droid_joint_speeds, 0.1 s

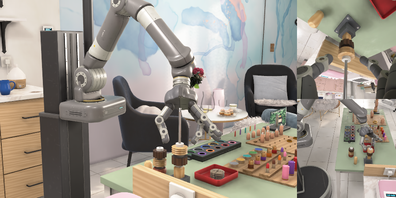R joints 4 27 -14 104 -40 41 -25, 618 -272 184, 17 -45 -87, 94 35 0, 69, tips 0 -47 176, 30 121 160, 0 45 178, -30 122 159. Torso joints 698. Base. Camera 1032 -1301 501, -45 88 -17, 89 46 0

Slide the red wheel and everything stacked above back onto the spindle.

[0.43, -0.41, 0.45, 0.27, 0.51, 0.16, -1.03, 0.54, 0.000, 0.000, 0.000, 0.000, 0.000, 0.000, 0.000, 0.000, 0.000, 0.000, 0.013, -0.007, 0.000, 0.000, 0.000, 0.00]
